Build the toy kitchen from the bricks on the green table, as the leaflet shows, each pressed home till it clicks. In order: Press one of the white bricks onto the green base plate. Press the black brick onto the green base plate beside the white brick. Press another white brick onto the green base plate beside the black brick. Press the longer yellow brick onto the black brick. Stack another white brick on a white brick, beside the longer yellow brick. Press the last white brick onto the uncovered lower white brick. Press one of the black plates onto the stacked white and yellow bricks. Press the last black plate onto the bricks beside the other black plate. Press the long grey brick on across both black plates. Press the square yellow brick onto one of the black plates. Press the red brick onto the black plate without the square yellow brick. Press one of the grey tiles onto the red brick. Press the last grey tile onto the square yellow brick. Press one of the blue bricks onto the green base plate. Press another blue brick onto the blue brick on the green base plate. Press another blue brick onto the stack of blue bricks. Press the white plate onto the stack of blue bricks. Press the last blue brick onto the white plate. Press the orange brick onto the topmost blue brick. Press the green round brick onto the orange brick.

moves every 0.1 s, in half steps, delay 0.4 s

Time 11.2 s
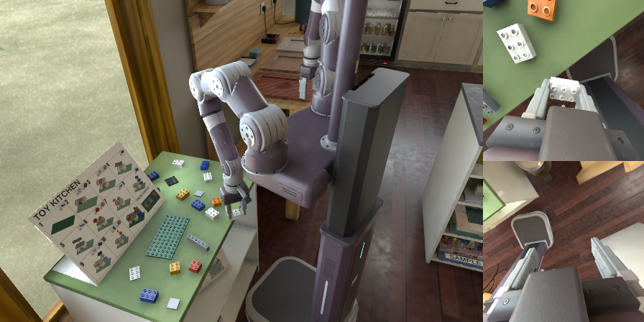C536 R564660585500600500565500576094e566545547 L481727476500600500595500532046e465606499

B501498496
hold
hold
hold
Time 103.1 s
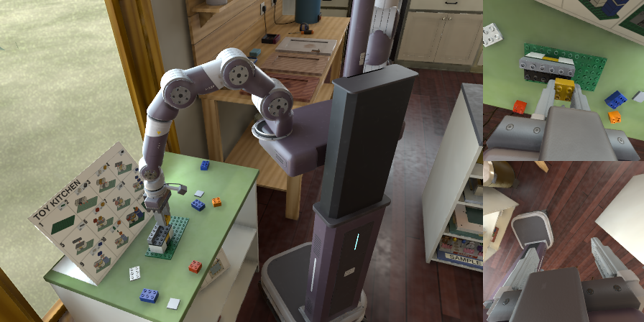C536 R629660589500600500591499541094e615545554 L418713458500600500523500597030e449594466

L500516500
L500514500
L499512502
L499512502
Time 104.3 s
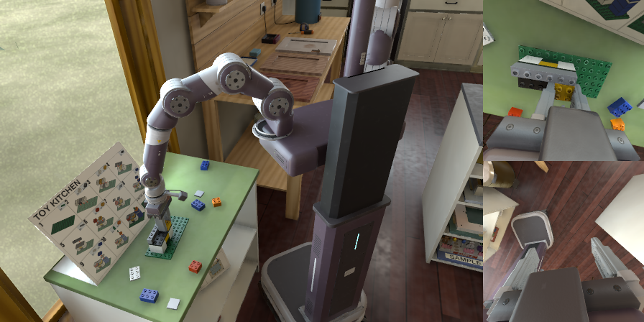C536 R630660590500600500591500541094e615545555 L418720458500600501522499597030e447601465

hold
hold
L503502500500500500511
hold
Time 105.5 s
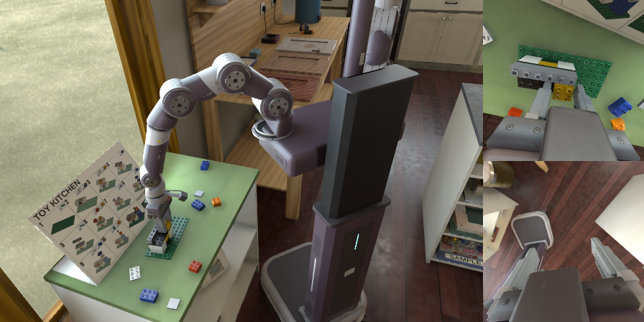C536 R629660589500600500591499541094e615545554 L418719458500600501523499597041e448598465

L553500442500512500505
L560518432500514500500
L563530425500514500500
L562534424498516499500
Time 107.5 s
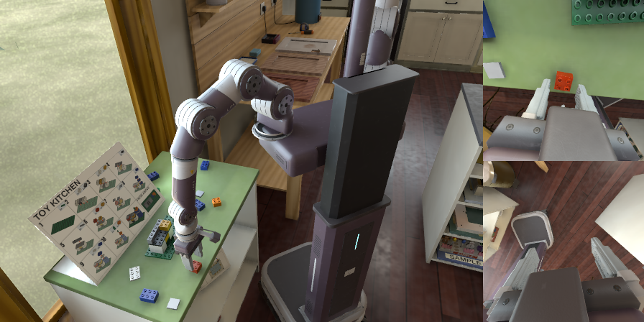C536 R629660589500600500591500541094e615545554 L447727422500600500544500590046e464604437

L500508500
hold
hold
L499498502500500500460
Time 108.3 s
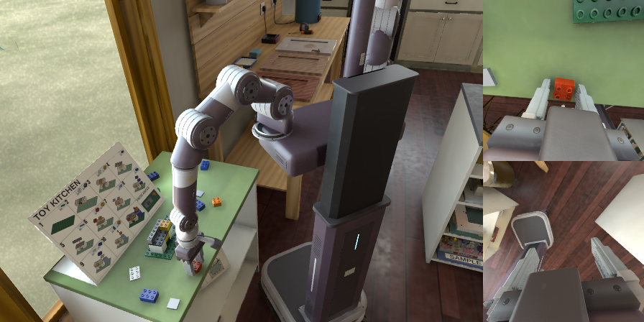C536 R629660589500600500591499541094e615545554 L447733422500600500544500590045e463609437

L499490502
L492482504
L478472513500496500500
L461462523500492500500
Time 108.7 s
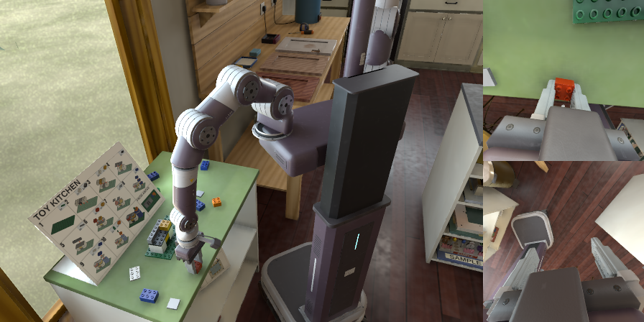C536 R629660589500600500591499541094e615545555 L447732422501600500544500590030e463609437

L446450532500488500500
L436444540502484501500
L432442544502482501500
L433446547503482500500
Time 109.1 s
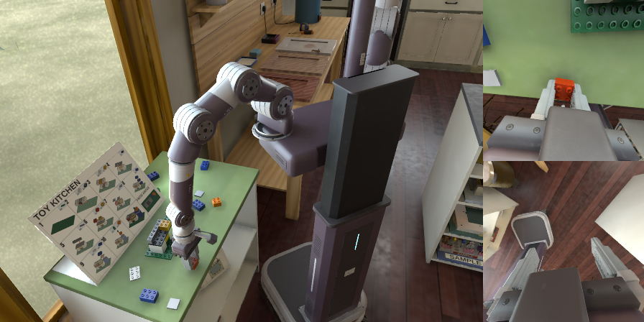C536 R629660589500600500591499541094e615545554 L442727425500600499542500591030e461604440

L433460547501484498500
L432478544500488500500
L448496534502492501500
L466506522
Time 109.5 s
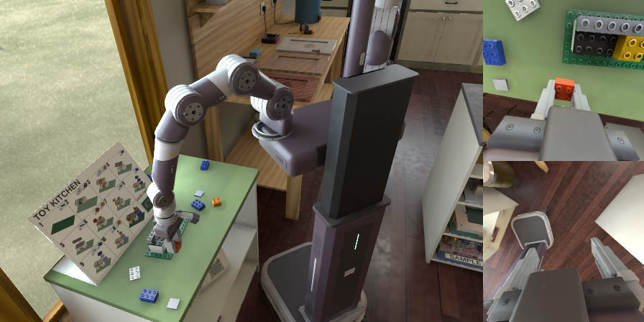C536 R629660589500600500591499541094e615545555 L429716433500600499531501595030e456597448

L483504510500498503500
L496500502
L502498501500500500500
hold
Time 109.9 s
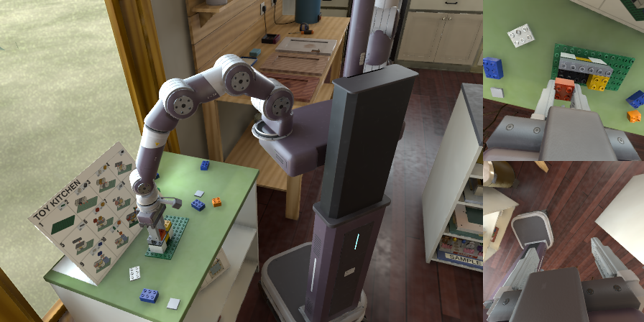C536 R629660589500600500591499541094e615545554 L416713441501600500523500597030e451596455

hold
L503504500
L503510500
L501514498
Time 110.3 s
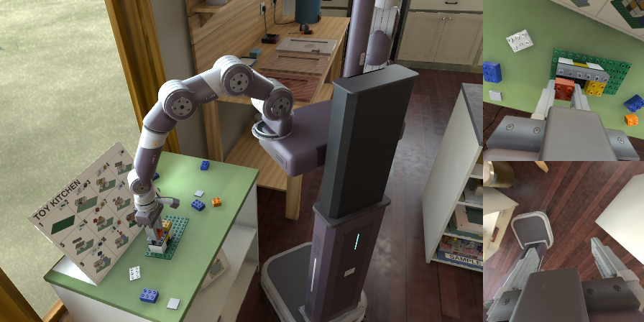C536 R629660589500600500591499541094e615545554 L414713442500600500523500597030e450597456

L500516500
L499514502500500500500
L499512502
L499510502
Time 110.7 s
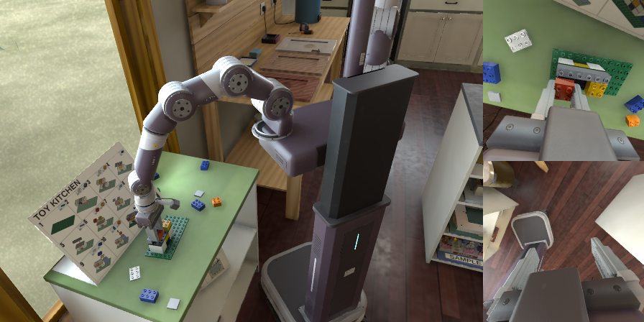C536 R629660589500600500591499541094e615545554 L415715442501600500523500597030e449599456

L500512500
L503518500
L504530501
L506534502
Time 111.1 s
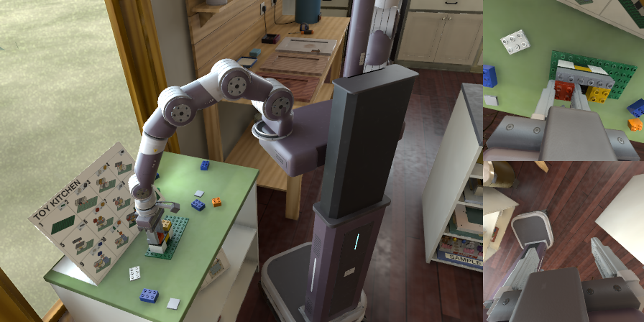C536 R629660589500600500591499541094e615545554 L414719442501600500523500597030e449602456

hold
L504522501
L503512500
L503510500
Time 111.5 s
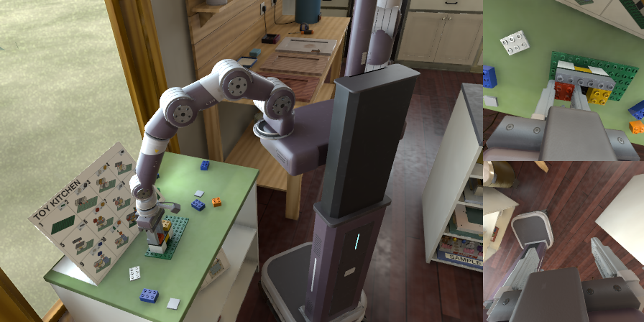C536 R630661590500600500591500541094e615545555 L414719442499600499522501597030e448603456

hold
hold
L503502500
L503496500
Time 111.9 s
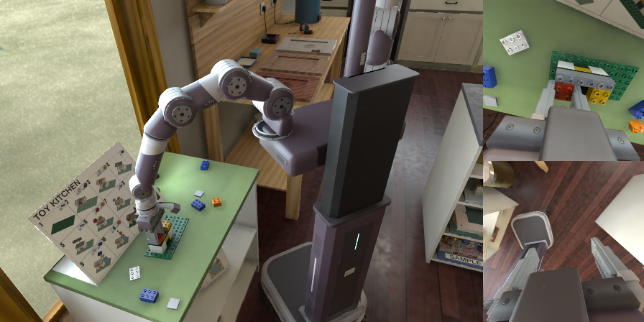C536 R629660589500600500591500541094e615545555 L414719442500600500523500597030e448603456

L501494498
L498494499
L500500500
L502510501
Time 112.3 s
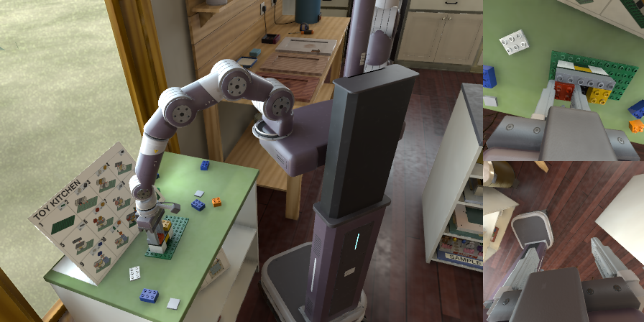C536 R629660589500600500591499541094e615545554 L414719442501600500523500597030e449602456

L504520501
L506526502
L506524502
hold
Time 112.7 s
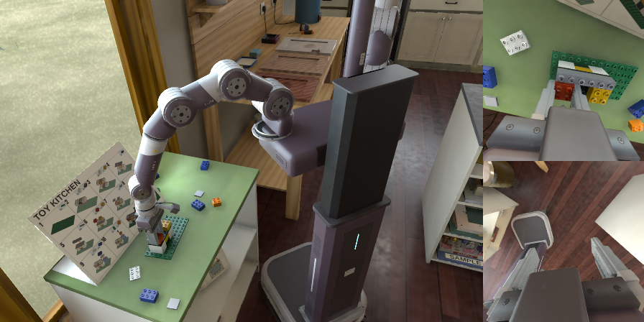C536 R629660589500600500591500541094e615545554 L414719442501600500523500597030e448603456

L504514501
L502504501
L502502501
hold
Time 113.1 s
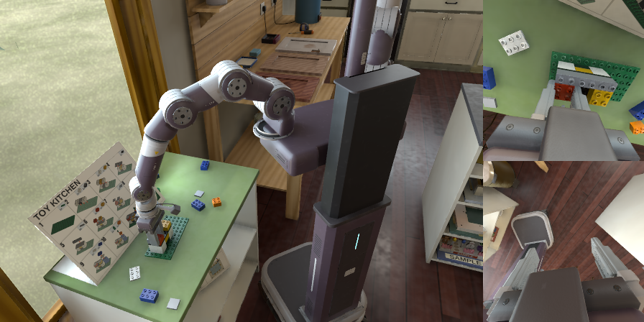C536 R630660590500600500591500541094e615545555 L414720442500600500523500597030e448604456

hold
L503502500500500500511
hold
L502500501
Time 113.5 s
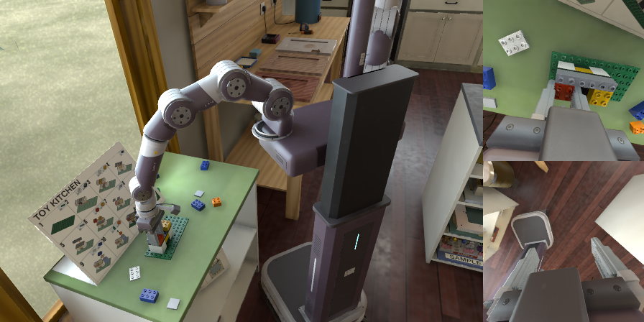C536 R629660589500600500591499541094e615545554 L414720442500600500523500597030e448603456

hold
L502494501
L502482501
L502470501
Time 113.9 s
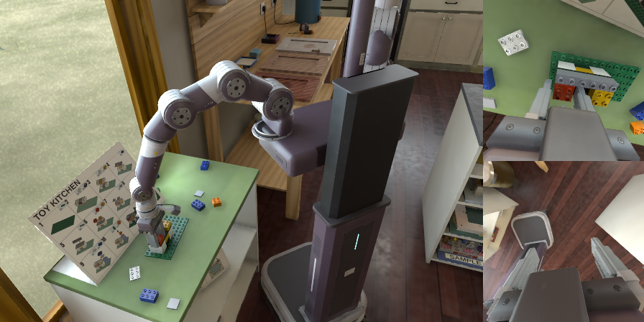C536 R629660589500600500591499541094e615545554 L414720442501600500523500597041e448604456

L502470504
L508478513
L518480536500502500500
L527482557500504500505
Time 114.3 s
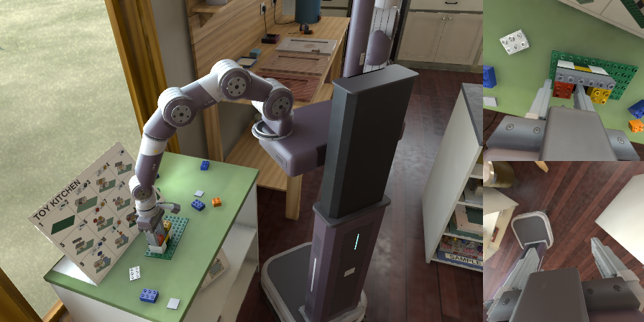C536 R629660589500600500591499541094e615545554 L414717442500600500523500597041e449601456

L533484577500504500500
L538488590500506500500
L537496595500508500500
L535506593501508498500
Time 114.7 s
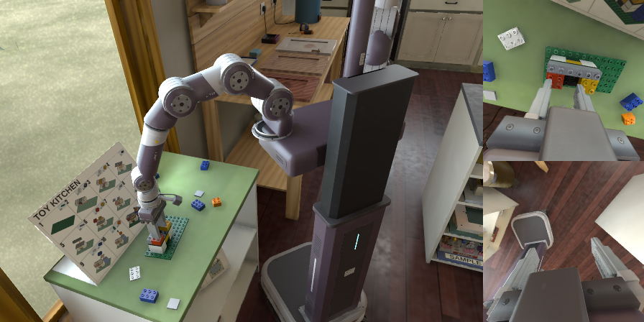C536 R629660589500600500591499541094e615545554 L417712449500600500524500597044e450594461

L533516594501508498500
L530524594503508500500
L530530594502508501500
L532532591500508500500
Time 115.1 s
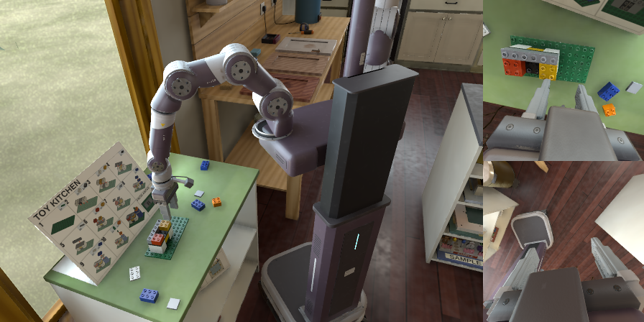C536 R629660589500600500591499541094e615545554 L425712470500600499529501596046e451589474

L533530589501508498500
L533528589503508500500
L534526585502506501500
L531522575502506501500
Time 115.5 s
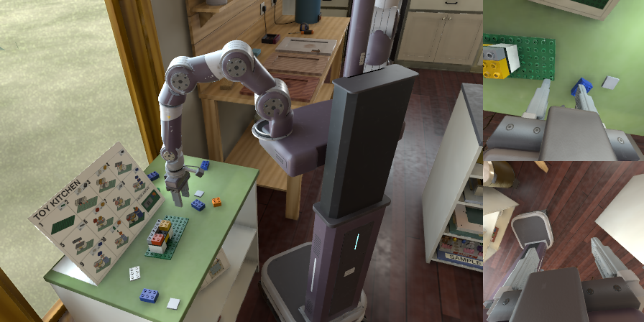C536 R629660589500600500591499541094e615545554 L432718490500600499535501594046e450593489

L524516555
Re502500501 L517510535e515512526
L507504518
hold
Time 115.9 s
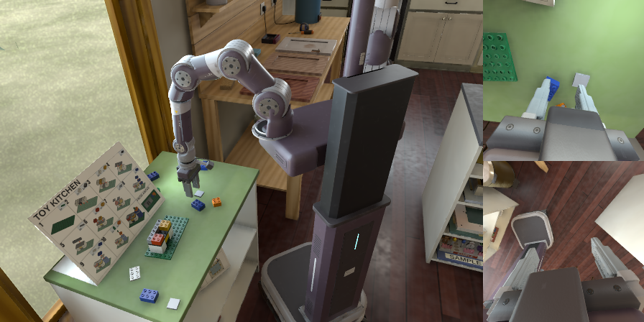C536 R629660590500600500591499541094e615545554 L438723506500600499539501592046e452597501

hold
L501500498
hold
hold
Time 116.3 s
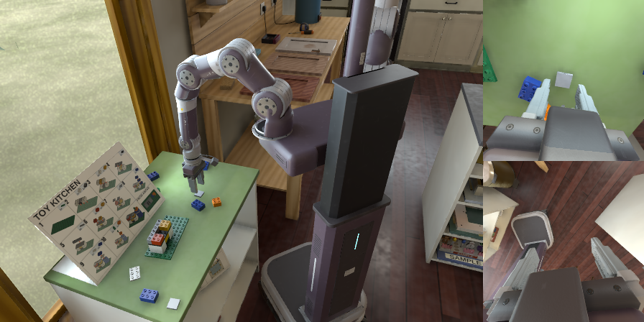C536 R629660590500600500591500541094e615545555 L441725513500600500540500592046e455599508

L501510498500502500500
L503524500498504499500
L502530501
L500530500
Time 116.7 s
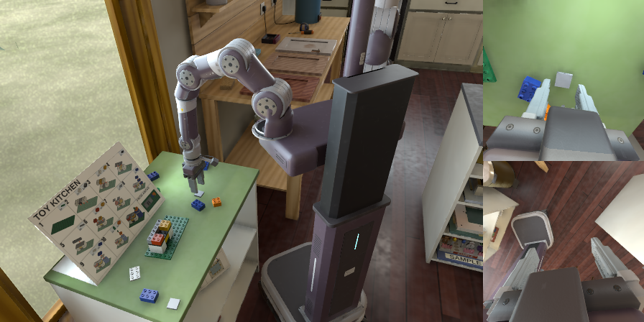C536 R629660590500600500591500541094e615545555 L441725513500600500540500592046e455599508

L501524498
L501516498502500501500
L501508498
L501502498
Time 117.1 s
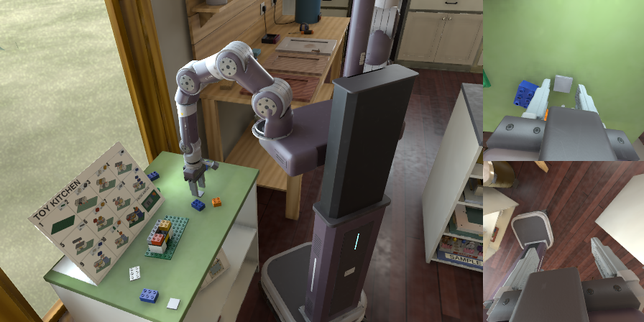C536 R629660590500600500591500541094e615545555 L441731514501600499542501591046e454606508

L501500498
L501500498500500500460
L501498498500500500460
L501498498500500500460
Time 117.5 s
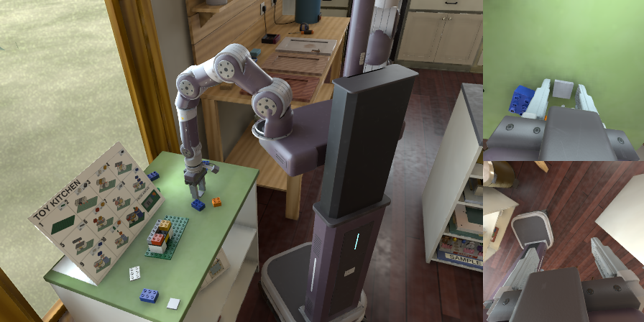C536 R629660590500600500591500541094e615545555 L441734513500600500542500591046e453608508

L501500498500500500490
L501496498500500500490
L499482494500500500490
L495466486
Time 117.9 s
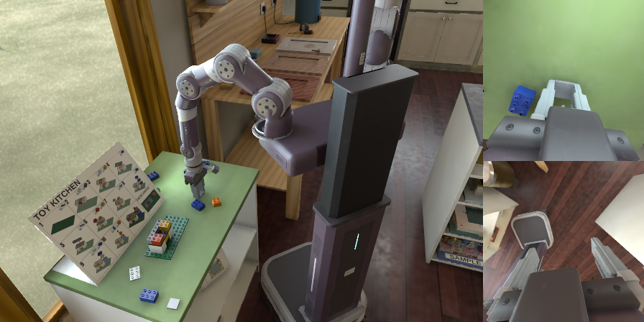C536 R629660590500600500591500541094e615545555 L441734513500600500542500591031e453608508

L486456462500496500500
L476454438500494500500
L470458423500494500500
L467464413500494500500
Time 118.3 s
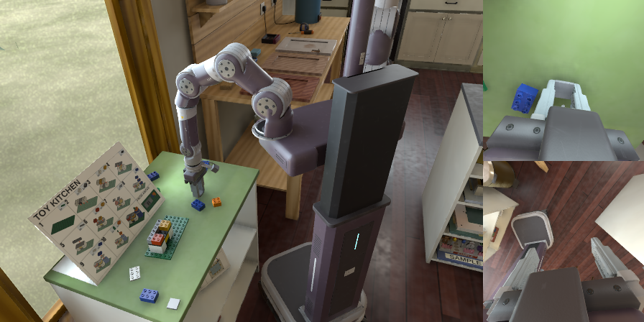C536 R629660590500600500591500541094e615545555 L441732513500600500542500591031e453606508

L467468411498492499500
L465468409498492499500
L467472411498492499500
L465474409500492500500
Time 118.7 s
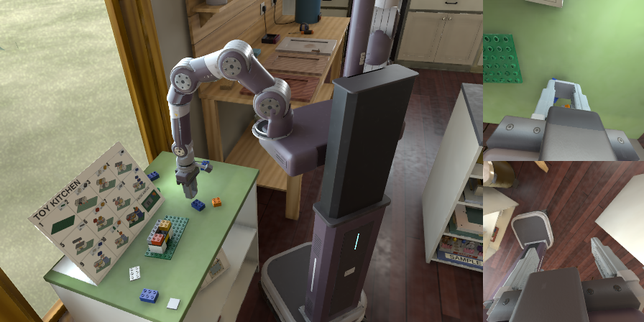C536 R629660590500600500591500541094e615545555 L435722499500600500538500592031e451598497

L466478408499492502500
L466480405497492500500
L467484406498492499500
L469488407498494499500
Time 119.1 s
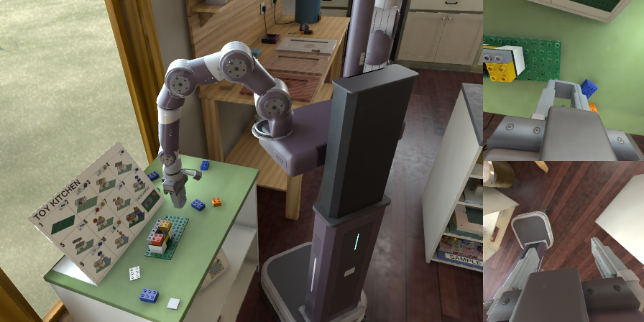C536 R629660589500600500591500541094e615545555 L427715477501600501532499595031e450592478

L469492410499494502500
L471492419499494502500
L478494439
L485498459
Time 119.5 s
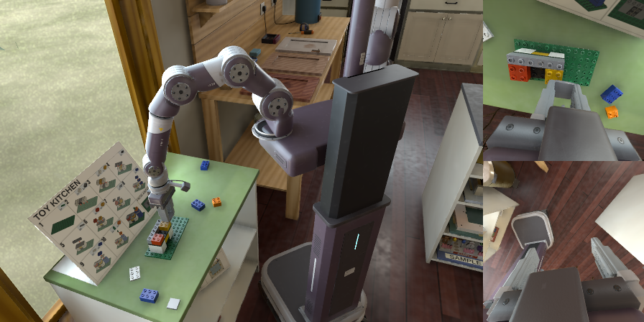C536 R629660589500600500591500541094e615545555 L419712457501600501526499596031e450593465

L493498480
L499498494
hold
L502498501500498500500
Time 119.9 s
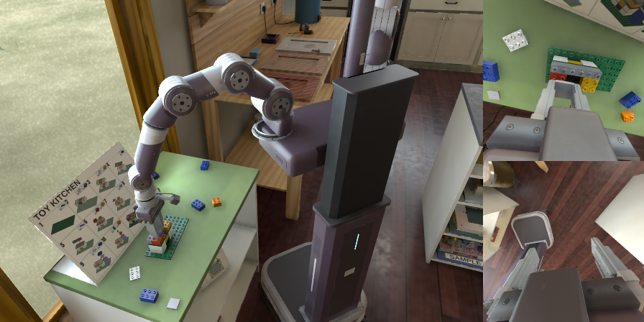C536 R629660589500600500591500541094e615545555 L414711443501600500524499597031e450596457

hold
hold
hold
L502508501
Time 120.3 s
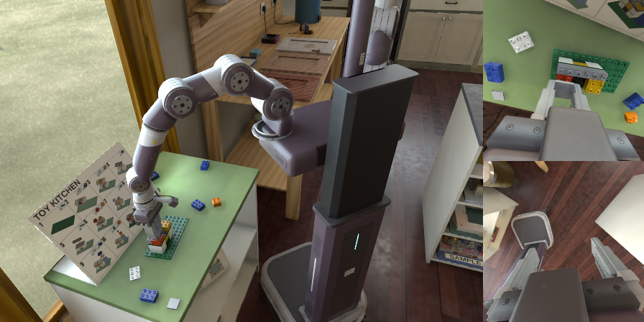C536 R629660589500600500591499541094e615545555 L414711442500600500524500597031e450596457

L502516501499500502500
L500516500
L500512500
L502512501
L502512501
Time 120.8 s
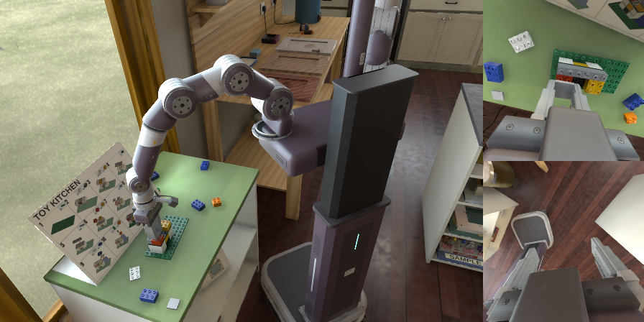C536 R629660589500600500591499541094e615545555 L414713442501600500523500597031e450597456

L503518502
L506526502
L506526502
hold
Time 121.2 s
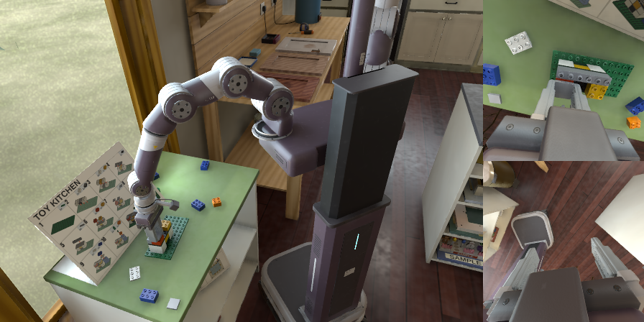C536 R629660589500600500591499541094e615545555 L414716442500600500523500597031e449600456

L503514502
L502504501
L502502501
hold
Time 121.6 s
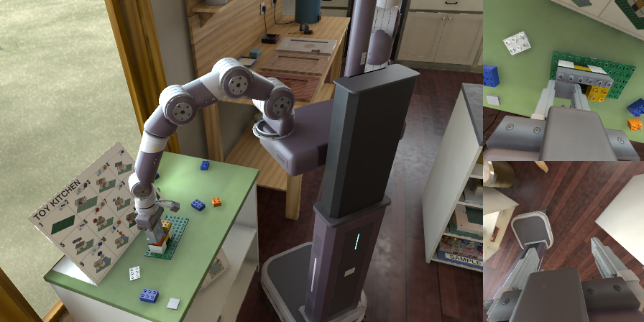C536 R630660590500600500591500541094e615545555 L414717442500600500523500597031e449601456

hold
L502502501500500500510
hold
hold
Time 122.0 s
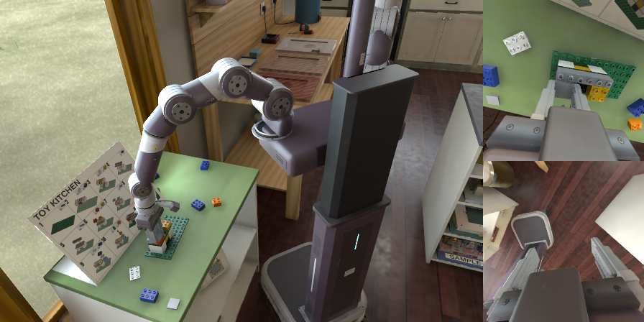C536 R629660589500600500591499541094e615545555 L414717442500600500523500597031e449601456

hold
L503490500
L503480500
L504476491
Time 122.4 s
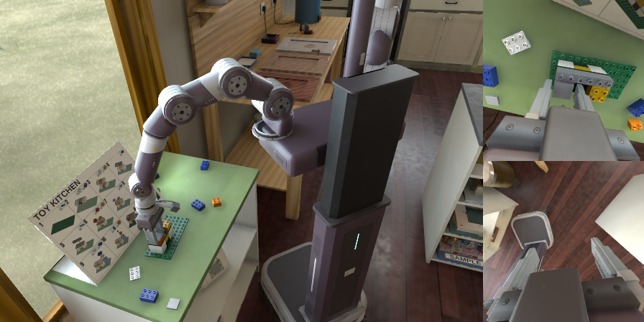C536 R629660589500600500591499541094e615545555 L414717442500600500523500597041e449601456

L510480473
L520488445
L532498419
L539508407500498500505
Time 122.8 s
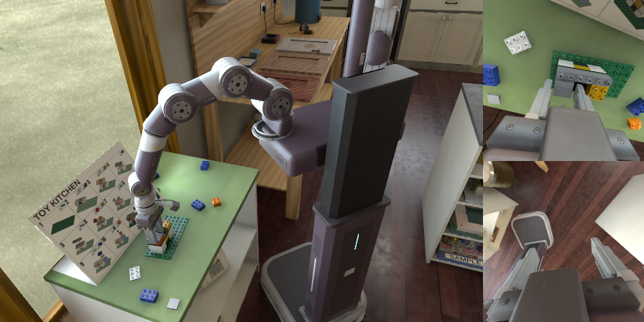C536 R629660589500600500591499541094e615545555 L414715442500600500523500597041e450598456

L540522405
L541530404
L539532404
L537530406
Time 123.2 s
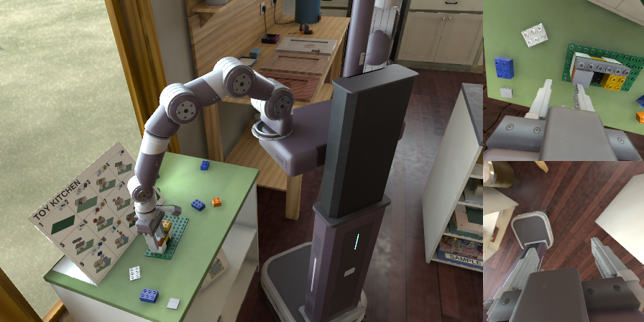C536 R629660589500600500591500541094e615545555 L419713428500600500523500597041e454599446

L535528409
L528522421
L519518444
L511512468
